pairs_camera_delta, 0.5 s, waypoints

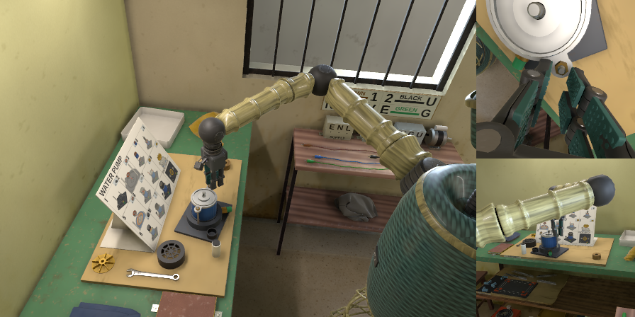R -86 82 1310, -1 74 67, -56 -56 62, 21. Base. Camera 1065, 5 -76 -65

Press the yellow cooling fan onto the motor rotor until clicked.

position x=-31 y=-13 z=-65 rotation rx=-3.6 ry=-0.3 rz=+6.8 grip=+39 | base forward=+0 left=+0 turn_left=+0.0
